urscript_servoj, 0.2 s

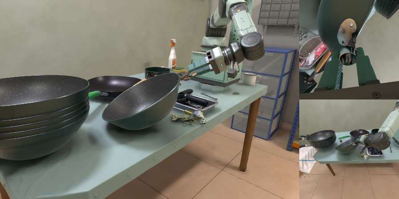R joints -37 68 8 57 -69 87 172, 584 214 934, 44 -78 -45, 77 7 64, 26. Camera 1301 689 1110, -67 -66 -33, -70 71 2
servoj([-0.6473, 1.1832, 0.1425, 0.9895, -1.1976, 1.5265, 3.0063])
rq_move(185)

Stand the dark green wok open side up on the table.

servoj([-0.7321, 1.1856, -0.0306, 0.9968, -1.0739, 1.4580, 3.0042])
rq_move(255)
